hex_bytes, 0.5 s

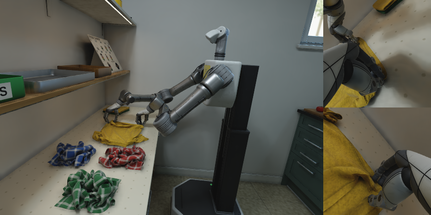R -356 493 1312, -3 100 -1, -91 -3 -42, 32, tips 15 26 134, 25 74 135, 6 74 135, -11 74 132. L -117 498 1290, -4 100 2, 94 4 -34, 0, tips 18 -47 132, 25 -57 134, 6 -58 134, -11 -55 132. Base. Camera 1313, 2 26 97, 100 -7 0

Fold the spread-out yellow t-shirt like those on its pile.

7FE80280C800800800D5E80D84080080079780180079B8018017838017FD7FD7FF800800800FFF8097F97FF7FA80C7FE80380D805800810802800800800
